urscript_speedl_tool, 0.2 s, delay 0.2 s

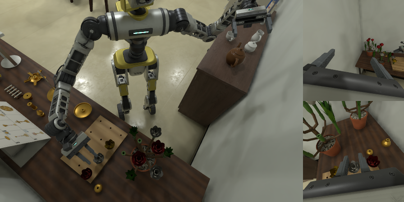R -215 740 105, 62 62 -49, -62 1 -78, 29. L 447 359 552, -16 10 -98, -91 36 18, 110. Base. Camera 918, 7 87 49, 100 -8 0

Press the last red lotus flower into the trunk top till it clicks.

speedl(in_tool([-0.162, 0.105, 0.026, -0.19, -0.02, 0.17]), a=5) # right
rq_move(187) # right
speedl(in_tool([0.000, 0.000, 0.000, 0.00, 0.00, 0.00]), a=5) # left
rq_move(0) # left
set_base([0.000, 0.000, 0.00])
